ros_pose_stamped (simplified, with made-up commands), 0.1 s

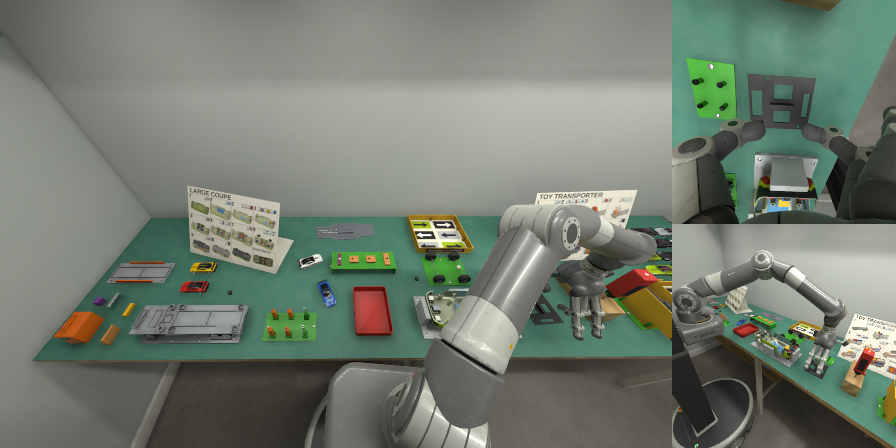R 439 -558 77, -4 0 -100, -99 -17 4, 44, tips 0 -35 158, 30 124 157, 0 32 160, -30 124 157. Base. Camera 21 162 812, 70 5 -71, 8 -100 0
pose: {position: {x: 0.4394, y: -0.5584, z: 0.0773}, orientation: {x: 0.764, y: -0.645, z: -0.016, w: 0.013}}
gripper: {position: 0.0442}
thumb: {thumb_x: 0.0000, thumb_y: -0.0352, thumb_z: 0.1584}
index: {index_x: 0.0303, index_y: 0.1243, index_z: 0.1569}
middle: {middle_x: 0.0000, middle_y: 0.0323, middle_z: 0.1604}
ring: {ring_x: -0.0303, ring_y: 0.1243, ring_z: 0.1574}
base: {forward: 0.0000, left: 0.0000, turn_left: 0.000}

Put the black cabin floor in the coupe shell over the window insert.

pose: {position: {x: 0.4394, y: -0.5600, z: 0.0623}, orientation: {x: 0.755, y: -0.655, z: -0.014, w: 0.016}}
thumb: {thumb_x: 0.0000, thumb_y: -0.0349, thumb_z: 0.1581}
index: {index_x: 0.0303, index_y: 0.1246, index_z: 0.1566}
middle: {middle_x: 0.0000, middle_y: 0.0324, middle_z: 0.1603}
ring: {ring_x: -0.0303, ring_y: 0.1251, ring_z: 0.1568}
